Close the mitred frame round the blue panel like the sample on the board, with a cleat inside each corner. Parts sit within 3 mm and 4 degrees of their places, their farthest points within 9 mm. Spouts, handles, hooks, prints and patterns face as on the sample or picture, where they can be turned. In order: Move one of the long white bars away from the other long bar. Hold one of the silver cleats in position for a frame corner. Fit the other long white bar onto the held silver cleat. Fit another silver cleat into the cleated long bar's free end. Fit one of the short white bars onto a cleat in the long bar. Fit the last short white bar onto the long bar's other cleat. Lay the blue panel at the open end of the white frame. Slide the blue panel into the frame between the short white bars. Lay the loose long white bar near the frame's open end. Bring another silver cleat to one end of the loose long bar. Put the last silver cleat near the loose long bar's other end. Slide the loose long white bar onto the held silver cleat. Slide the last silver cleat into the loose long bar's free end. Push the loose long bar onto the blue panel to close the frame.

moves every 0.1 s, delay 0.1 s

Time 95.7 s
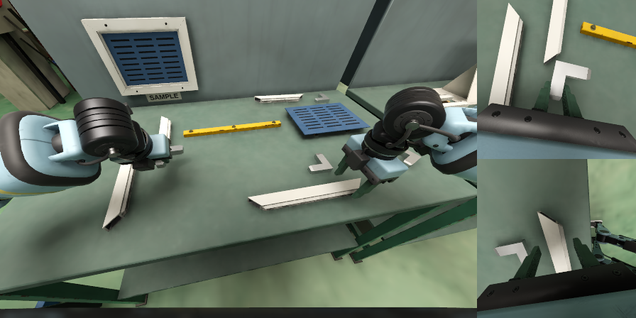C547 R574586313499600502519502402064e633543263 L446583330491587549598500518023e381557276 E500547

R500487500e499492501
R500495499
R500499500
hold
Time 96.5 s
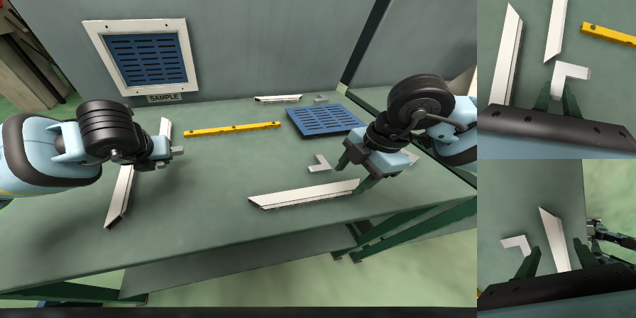C547 R570583313499600501519502402064e632542265 L445584330491587549598500518023e381557276 E500547

R451500491
R456500492e476498527
R469500494e482496519
R484499497
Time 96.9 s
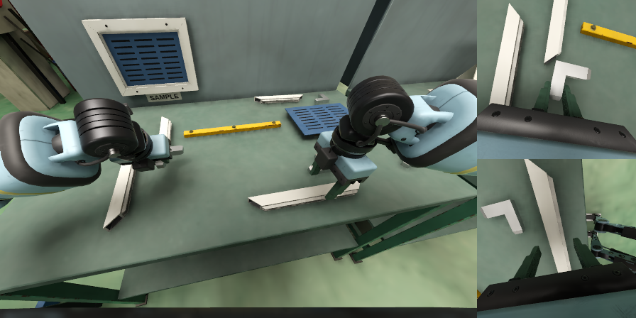C547 R552582309499600501519501402064e623541276 L446583330491587548598500518023e381557276 E500547

R495499499
L500500500
hold
R500502500
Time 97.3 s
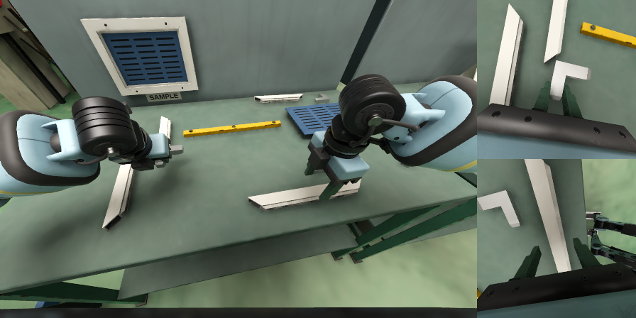C547 R549581308499600501519501402064e620540279 L445582330491587549598500518023e381557276 E500547

R500512500 L500500500
R500522500
R500525500
R500523500
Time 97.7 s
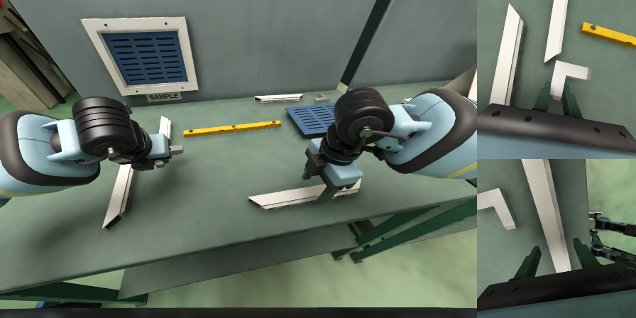C547 R549588308499600501519501402064e620543279 L445582330491587549598500518023e381557276 E500547

R500519500
R500514500
R501508500
hold
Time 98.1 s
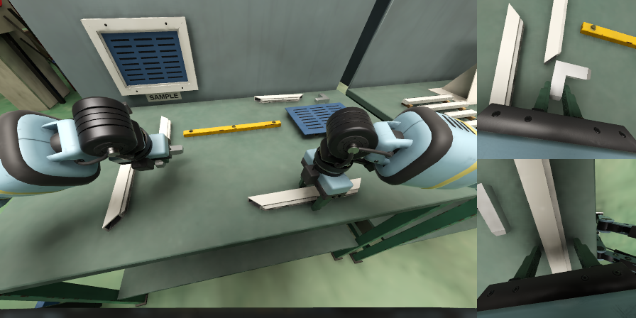C547 R549595308499600501519501402064e620547278 L445582330491587549598500518023e381557276 E500547

hold
R499499499499500500464
hold
R500500500
